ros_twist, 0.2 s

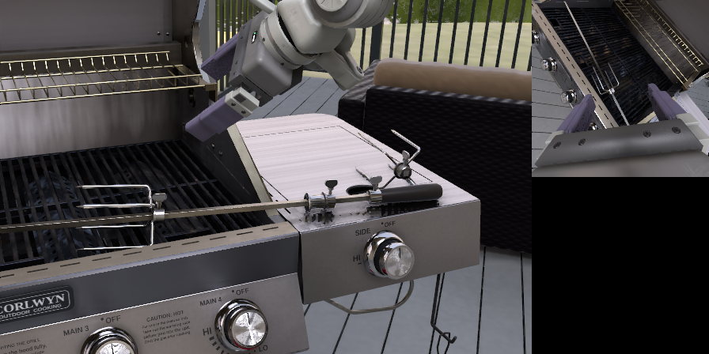R 612 354 200, 64 46 -62, 76 -44 47, 94. Camera -120 606 419, 84 -38 -38, -40 -92 2

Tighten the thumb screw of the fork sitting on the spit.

finished: true
